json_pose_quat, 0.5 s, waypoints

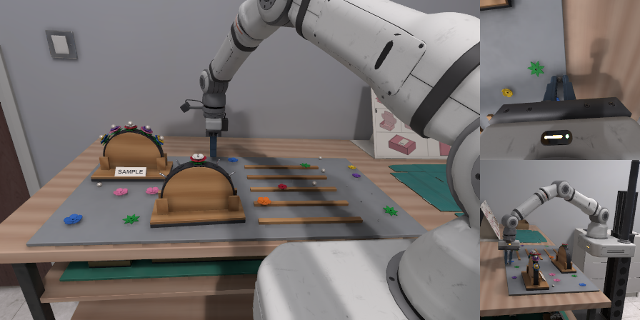R 700 264 32, 1 0 -100, 100 -1 1, 11. Base. Camera -102 277 367, 91 -12 -41, -10 -99 5
{"arm": {"position": [0.700, 0.264, 0.032], "rotation": [0.003, 0.711, 0.703, 0.002], "gripper": 0.011}, "base": [0.000, 0.000, 0.000]}

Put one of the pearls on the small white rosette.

{"arm": {"position": [0.552, 0.282, 0.133], "rotation": [0.002, 0.702, 0.712, 0.000], "gripper": 0.009}}
